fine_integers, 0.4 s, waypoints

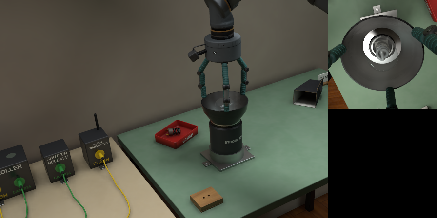R 533 299 1002, 1 0 -100, 85 52 1, 122. Camera -377 886 1538, 82 -35 -45, -44 -89 -10
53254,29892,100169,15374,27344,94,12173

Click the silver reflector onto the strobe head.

53253,29889,99072,15389,27369,-58,12800
